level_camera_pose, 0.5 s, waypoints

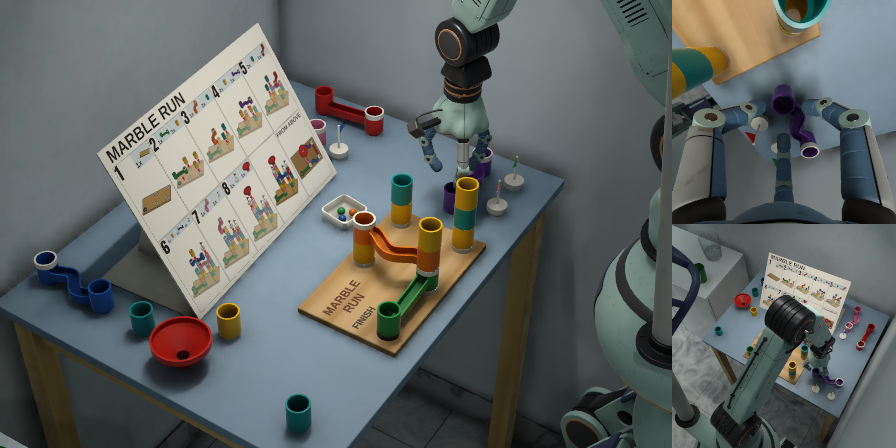R 189 1115 1451, -1 100 0, -6 0 100, 48, tips 0 -32 147, 27 16 146, -28 16 147. Base. Camera 1202, -1 65 76, 100 1 0
R547779613499600500494500600048t500500500i500500500m500500500 B500500500

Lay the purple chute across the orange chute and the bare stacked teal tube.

R547787613499600500494500600048
